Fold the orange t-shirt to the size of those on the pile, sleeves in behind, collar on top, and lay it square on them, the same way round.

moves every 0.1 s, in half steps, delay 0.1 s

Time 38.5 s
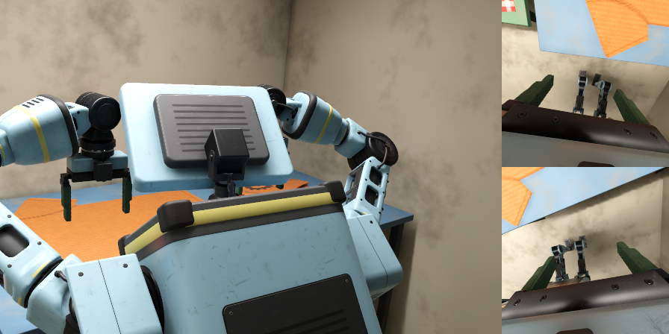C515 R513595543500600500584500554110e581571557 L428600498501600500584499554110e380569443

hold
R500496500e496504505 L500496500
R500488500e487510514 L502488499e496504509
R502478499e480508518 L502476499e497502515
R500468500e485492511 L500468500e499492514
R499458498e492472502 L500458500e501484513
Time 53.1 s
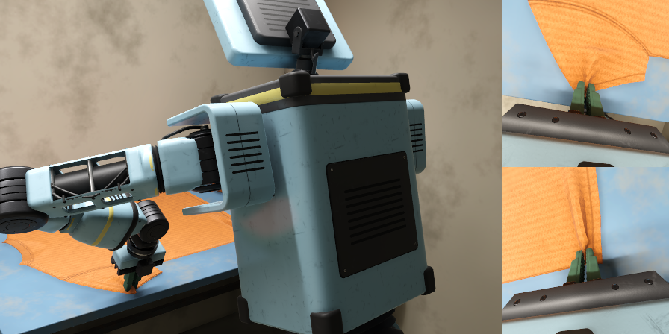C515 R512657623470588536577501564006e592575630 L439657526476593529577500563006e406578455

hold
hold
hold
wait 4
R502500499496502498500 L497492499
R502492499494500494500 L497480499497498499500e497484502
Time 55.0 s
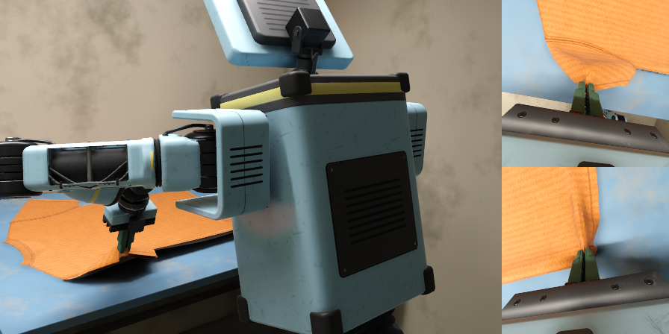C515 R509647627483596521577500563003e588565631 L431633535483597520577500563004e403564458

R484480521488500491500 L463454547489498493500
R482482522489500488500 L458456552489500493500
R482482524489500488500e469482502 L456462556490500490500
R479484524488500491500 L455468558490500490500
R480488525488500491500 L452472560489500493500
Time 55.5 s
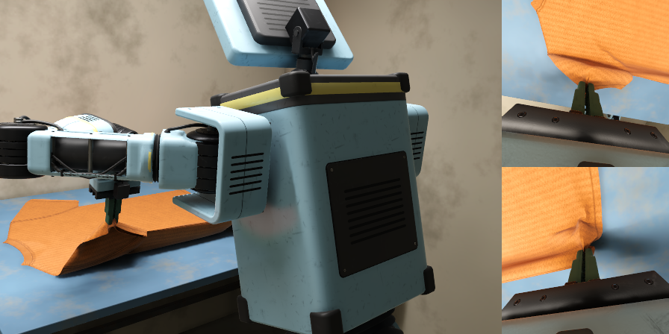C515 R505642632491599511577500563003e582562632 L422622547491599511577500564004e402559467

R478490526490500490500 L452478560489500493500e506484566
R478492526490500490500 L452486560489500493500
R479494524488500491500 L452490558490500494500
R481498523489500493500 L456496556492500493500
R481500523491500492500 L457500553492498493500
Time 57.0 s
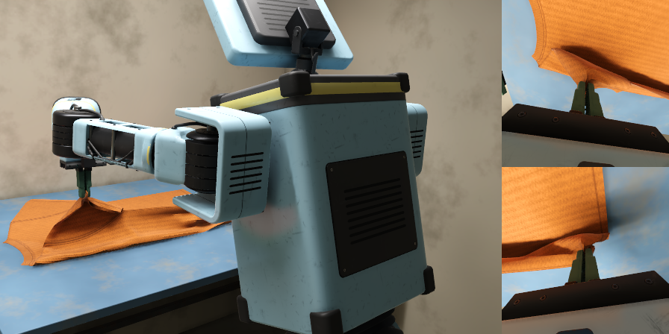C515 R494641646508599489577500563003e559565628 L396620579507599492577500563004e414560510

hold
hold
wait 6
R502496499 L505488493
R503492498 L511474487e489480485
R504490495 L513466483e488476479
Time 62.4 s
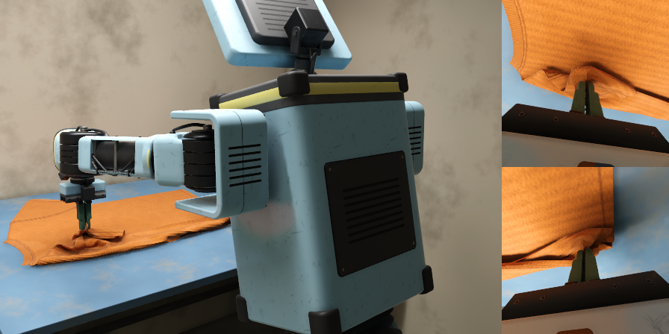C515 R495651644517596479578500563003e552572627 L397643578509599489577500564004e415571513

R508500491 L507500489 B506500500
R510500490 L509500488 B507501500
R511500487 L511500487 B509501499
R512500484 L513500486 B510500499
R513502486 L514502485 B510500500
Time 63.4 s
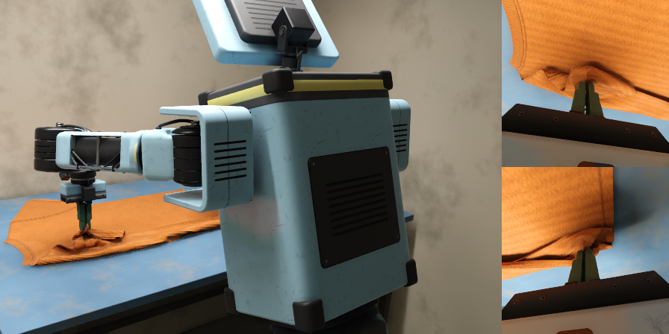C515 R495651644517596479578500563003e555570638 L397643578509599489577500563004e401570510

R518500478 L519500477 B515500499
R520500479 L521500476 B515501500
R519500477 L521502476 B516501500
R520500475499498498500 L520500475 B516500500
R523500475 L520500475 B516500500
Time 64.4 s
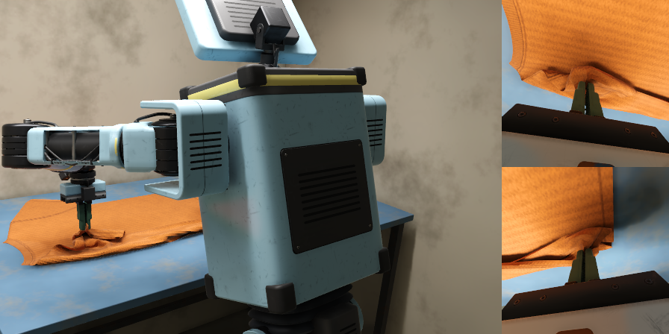C515 R495651644518596478577500563003e556569652 L397643578509599489577500564004e387569510

R523500475 L523500475 B518500500
R523502475e520492502 L522502474500500500500 B517500500
R522500474 L522500474 B517501499
R522498474 L523498473 B517501499
R522500474 L522498474 B517501500
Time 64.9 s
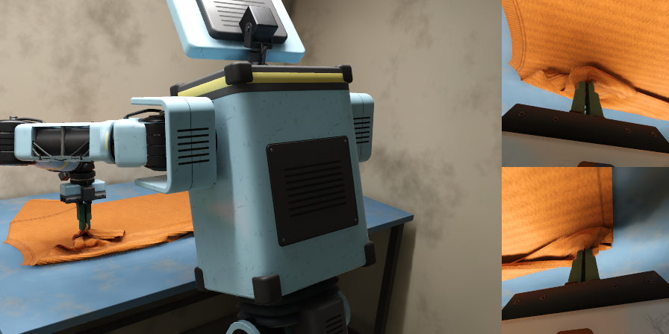C515 R495651644518596478577500563003e555567659 L397643578509599489577500564004e379568511

R521502476 L520500475 B516500500
R521500476 L520500475 B516500500
R521500476 L523500475 B516500500
R519500477 L521500476 B515501500
R519500480 L518502478 B515501499
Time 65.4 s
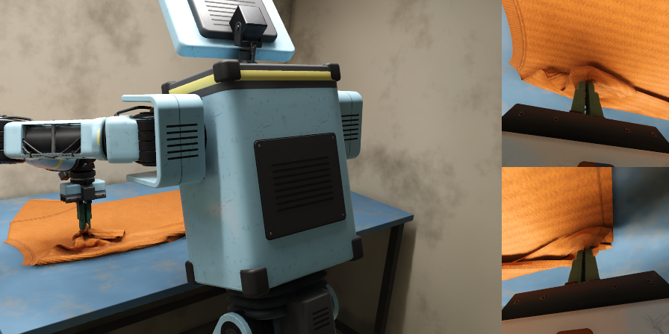C515 R495651644518596478577500563003e554567667 L397643578509599489577500564004e371569513

R518500478 L518500478 B514500499
R518500478 L518500478e499494487 B513500500
R518500483 L517500481e498492489 B513500500
R516500484 L515498482 B512501500
R515502482 L513502483 B511501500
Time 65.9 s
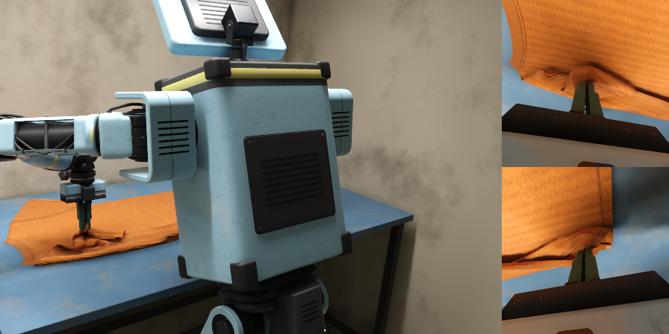C515 R495651644517596478578500563003e553568672 L397643578509599489577500563004e366568515

R512498484 L513500483 B511500500
R513498486500498500500 L513500483 B510500499
R512500489 L512500489 B509500499
R511502487 L510500490 B507500500
R509500488 L509500488 B507500500
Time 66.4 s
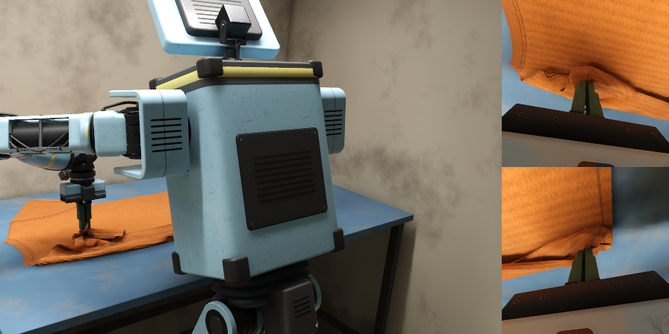C515 R495651644517596478577501564003e553568675 L396643578509599489577500563004e363568516

R508500491 L507500489 B506500500
R506500494 L505500493 B505500500
R505500497 L504500495 B504500500
R504500495 L504500495
B501501500
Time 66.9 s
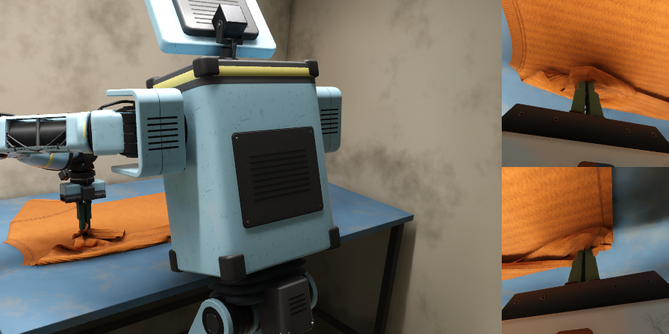C515 R495651644517596478577500564003e552568677 L396643578509599489577500563004e361568517

hold
hold
L500500500
hold
hold
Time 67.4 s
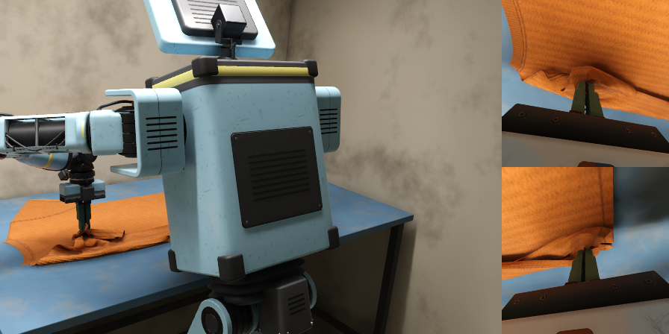C515 R495651644518596478577500564003e552568677 L396643578509599489577500563004e361568517

hold
hold
hold
R502496499 L506484494496500498500
R503492498499500498500 L510468490494500494500
R505488497498500497500 L515456487492500493500
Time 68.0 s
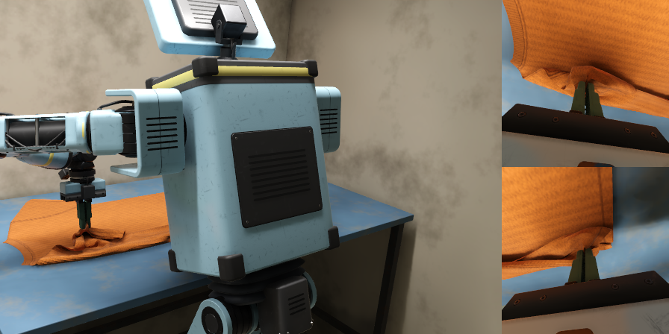C515 R495650644518596478577500564003e552568677 L397640577511598487577500563004e361567516

R506488494496500498500 L517450486491500492500
R506486494496500498500 L521444484489500493500
R508484493495500496500 L523440480488500491500
R508482493 L525438479487500489500
R507482492497500495500 L525436479486498487500
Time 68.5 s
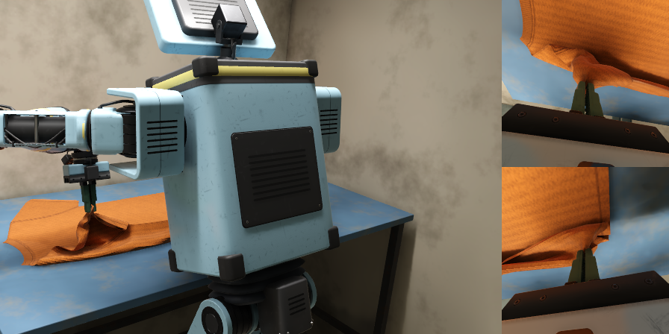C515 R497647642521595475577500564003e553567677 L402627573518596478578500563004e360563516

R508480491494500494500 L525436479486498487500e499472503
R507478489493500495500 L525438479487500489500
R508480491493500495500 L526442481485500490500
R508480491494500494500 L524446482485500490500
R508482491494500494500 L522452483488500491500
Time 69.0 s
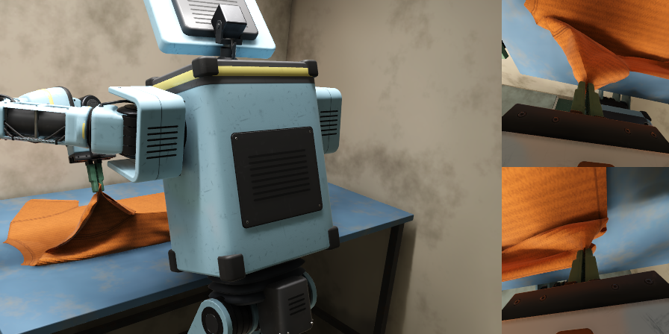C515 R499641639525592469577500564003e554565677 L410609567528589465577500563004e360556517

R506484490495500496500 L519458485491500492500
R507486492495500496500 L517464486491500492500
R506488494 L515472489492500493500
R502492496 L509484495
R501498497499500498500
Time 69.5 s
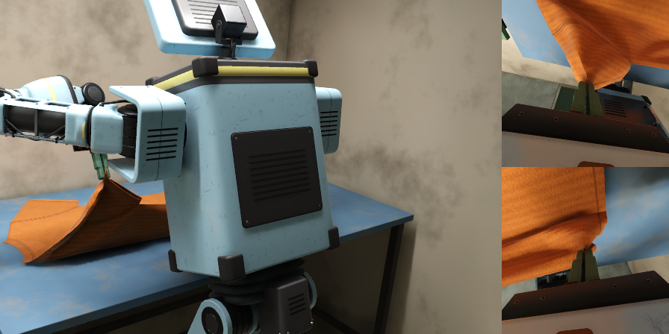C515 R500638637528590467577500564003e554564677 L414600563533585459577500563004e360554517

hold
hold
hold
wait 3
R500502500 L500508496
R502506499 L499518491
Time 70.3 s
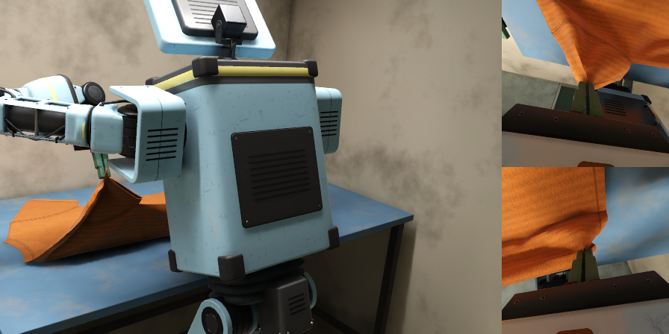C515 R500638637528590466577500564003e554564677 L414600563533585459577500563004e360554517

R504508500499500498500 L498524489
R504510500497500499500 L497526490
R503510501496500498500 L493528492
R500510500 L493530495
R500512500499500498500 L492532498
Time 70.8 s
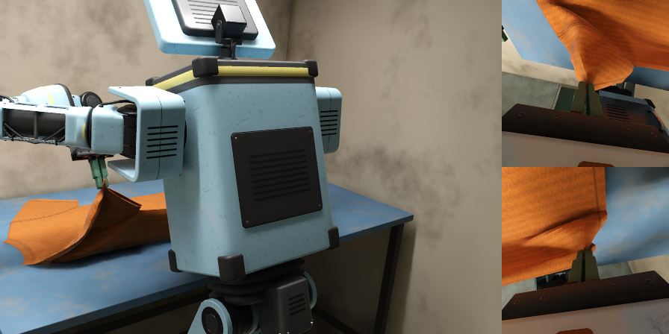C515 R501640637529589464577500564003e554565677 L413608561534585459577500563004e360558514

R498512501499500498500 L488536500e501508497
R496512505496500498500 L483538510
R492514509 L475538521
R489514513 L470540531
R487514517499500498500 L465542536500500500500
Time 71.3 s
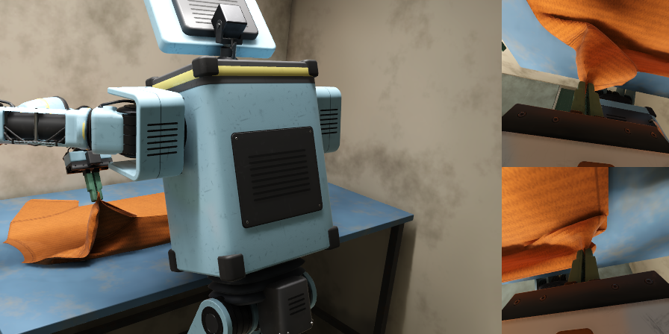C515 R499644639531588463577500564003e551567677 L408618565534585459577500564004e360561517

R488514516498500497500 L466544538
R487514514496500498500e480502502 L468544537
R487514514496500498500 L468544537
R488514516496500498500 L470542536
R487514514496500498500 L471542538
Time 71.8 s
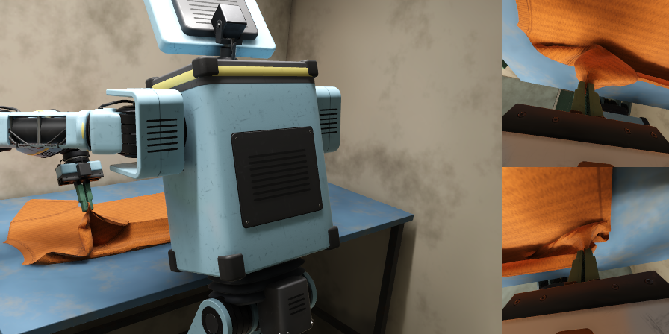C515 R496647643533586460577500564003e547568678 L400629574534585459577500564004e361566523

R486514515 L471542538
R488512516498500497500 L470540536e508512537
R488510516498500497500 L472536535
R487510514496500498500 L473534534
R489510513 L475534533
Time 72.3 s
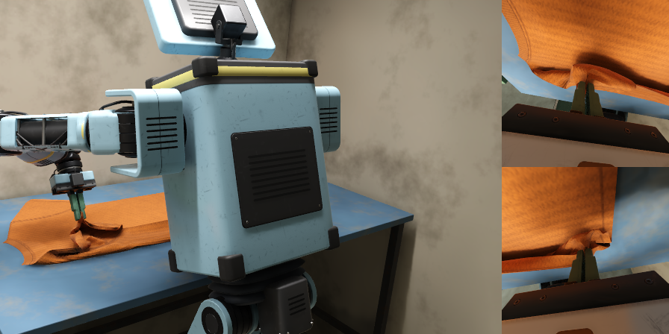C515 R493651647535583457577500564003e542571677 L391640584534585459577499564004e363571534

R489508513499500498500 L474530531
R489506513499500498500 L476528530
R489506513499500498500 L479526528
R491506512499500498500 L481524527
R493506511499500498500 L482520524
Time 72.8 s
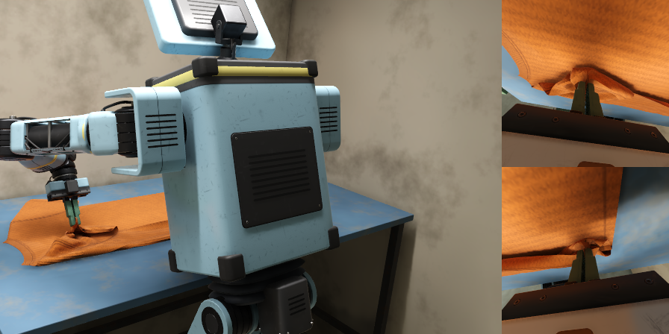C515 R490652650536582456577500563003e539573677 L385647592534585459577499564004e366575541

R492504509497500499500 L482518522
R492504507497500499500 L485516518
R494504506499500498500 L488512516499500503500
R498502504 L493508508
hold
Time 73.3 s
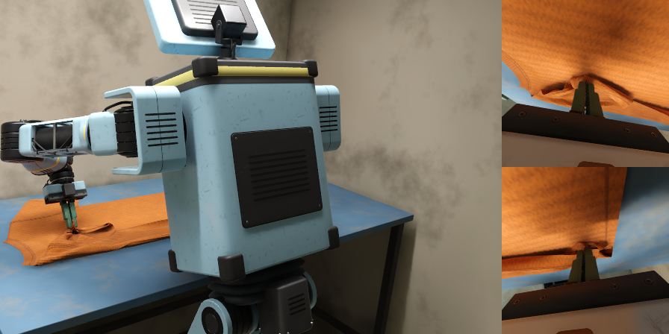C515 R488653652537581455577500563003e536574677 L382651597534585459577500564004e369577547

L498500501
hold
hold
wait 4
R503496498 L507488492
R506490494 L515476482
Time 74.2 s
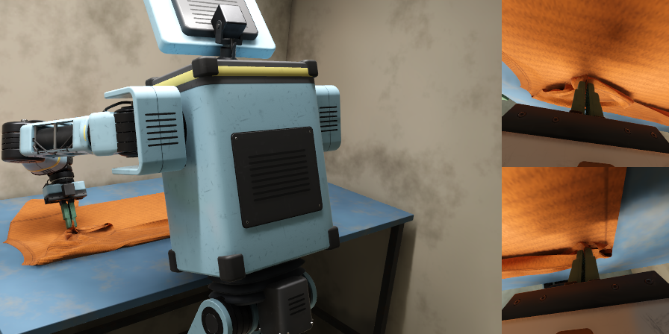C515 R488653652537581455577500564003e536574677 L381651597534585459577500564004e370578548

R508484491 L518466476499500498500e484476472
R509482488501500502500 L522462471
R511480487 L526456469
R512480484503500501500 L528452465
R512478484 L532448463499500498500
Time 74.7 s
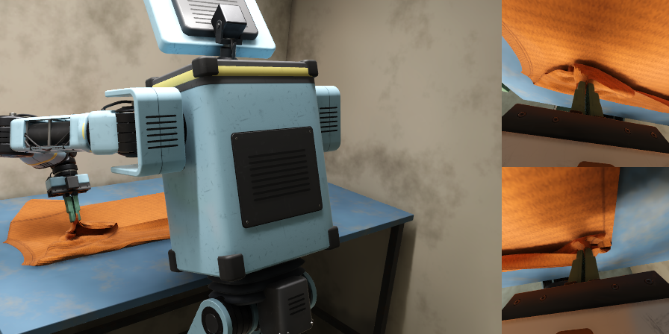C515 R490650650536582455577500564003e539572677 L387642591534585459577500564004e365572540

R513478483501500502500 L535444461
R515480482501500502500e517482502 L537442460
R517480481 L537440460497500499500
R516480479503500501500 L539440459496500498500
R516480479 L539442459e493472467
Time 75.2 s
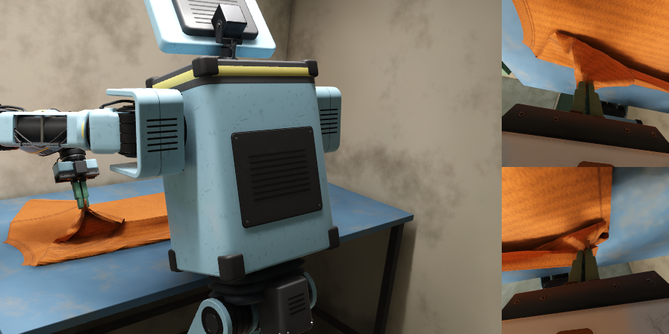C515 R494644645535583457577500564003e544568678 L396627580534584458577500563004e362566529

R516480479 L539442459e494470469
R517482481500500500500 L540442461e496474472
R517486481501500502500 L539446464e496478477
R515486482 L537448467499498498500
R513488483 L534454471
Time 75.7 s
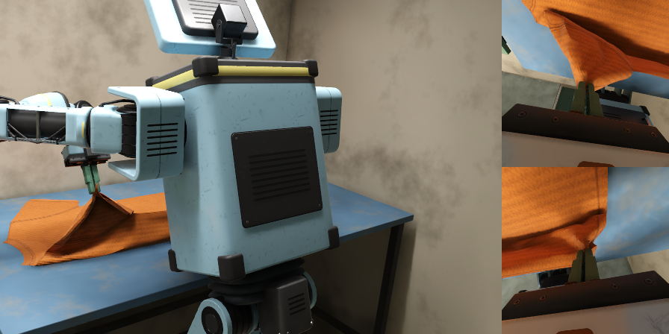C515 R498639640534584458577500563003e549565678 L407612569534584457578500563004e360559521

R512486484 L531456473499500498500
R511490487502500499500 L525464476
R510494490 L521470481
R506496494 L515482489
L505494497
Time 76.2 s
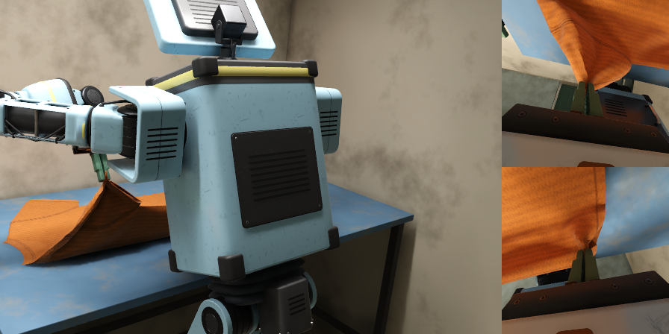C515 R502636636534585459577500563003e552564677 L414601562535583457577500563004e360555517

R500500500 L500500500499500498500
hold
R500500500501500502500
hold
R500500500500500500500
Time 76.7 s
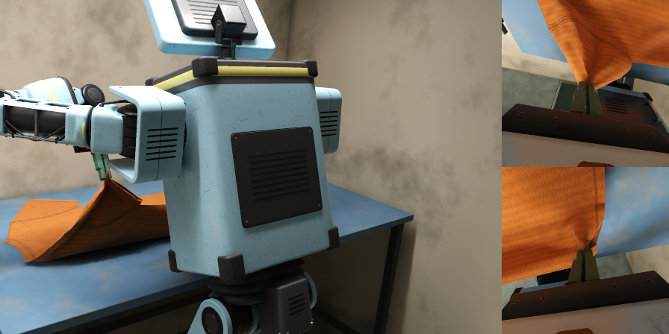C515 R502636635534585459577500563003e553564677 L415600562536583457577500563004e360554517

R504504495 L503508494
R508508491497500499500 L505516485497500499500
R510512490496500498500 L505522481
R510512490 L503526482499500498500
R509514492498500497500 L500530484499500498500
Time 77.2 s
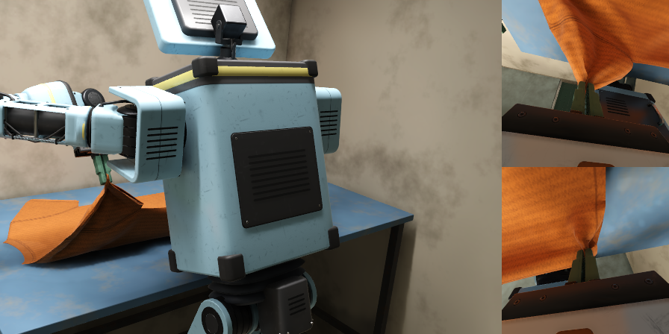C515 R503637634534584458577500563003e553565677 L416603560536582456577500563004e360556516

R508514493495500496500 L497532488496500498500
R504514495495500496500 L494534494496500498500
R500514500495500496500 L489536502495500496500
R496514505493500495500 L479540512494500497500
R493514508492500493500 L470542524493500495500e501514522
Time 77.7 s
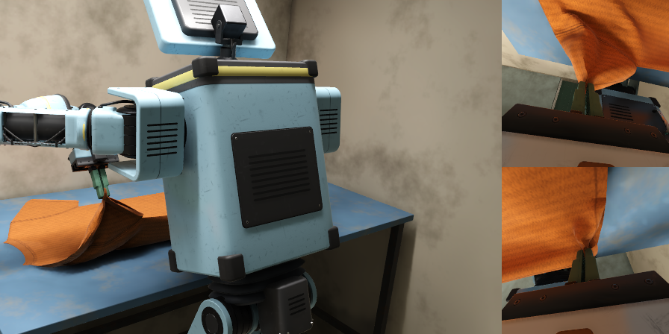C515 R505641633537581454577500564003e552569677 L414613557539579453577500564004e360562515

R491514512492500493500 L463544535493500495500
R490514515492500493500 L461544541493500495500
R490514515492500493500 L464546542493500495500
R489514513492500493500 L466546538493500495500
R491514512494500494500 L468546537495500496500
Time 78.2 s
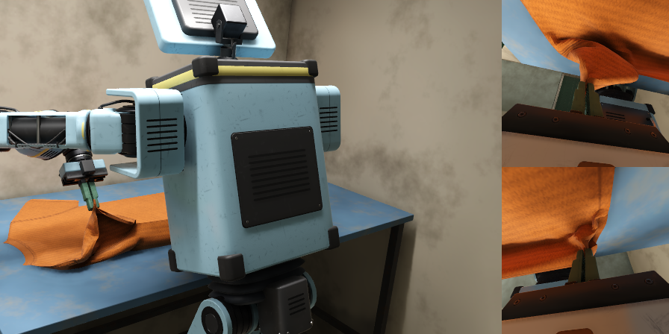C515 R502645636542575448577500563003e547571677 L406624566543574448577500564004e361566523

R491514512494500494500e475506501 L470544536495500496500
R490512510494500494500 L472542535493500495500
R489512513494500494500 L473542534493500495500
R489512513493500495500 L475538533494502497500
R491512512494500497500 L477536532496502498500
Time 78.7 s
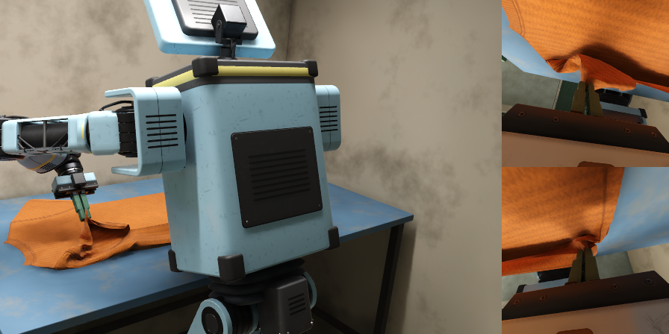C515 R500648639546569444577500563003e541574677 L398636576547568444577500564004e364573534

R490510510495500496500 L476534530496500498500e518516543
R491508512 L477534527496500498500e520514542
R490508510498500497500 L478530526496500498500
R492508509496500498500 L482528524496500498500
R493508508496500498500 L482524522
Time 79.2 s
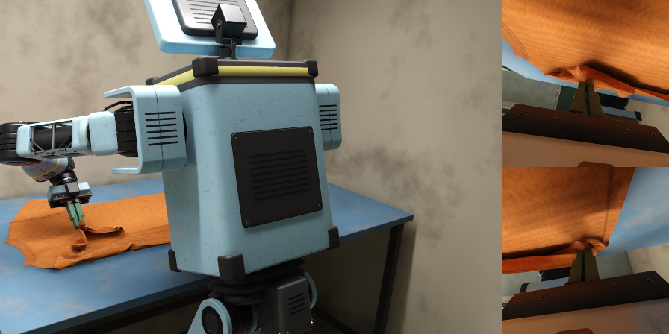C515 R497651642548565441578500563003e536576676 L391645584549564441577500563004e369579546

R493506508498500497500 L484522521497500499500
R493506508 L485520518497500499500
R495506507497498499500 L488518516497500499500
L492508509
R499500503499500498500 L498502504
